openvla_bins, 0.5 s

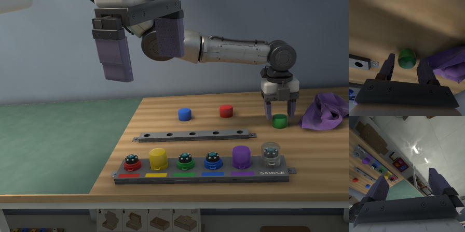R -35 -74 464, 11 91 41, -58 39 -71, 94. L 306 -9 1069, 11 91 40, 99 -10 -5, 54. Base. Camera 500, -11 -91 -41

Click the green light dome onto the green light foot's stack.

128 128 128 128 128 128 255 130 139 133 128 128 128 146 128 128 128
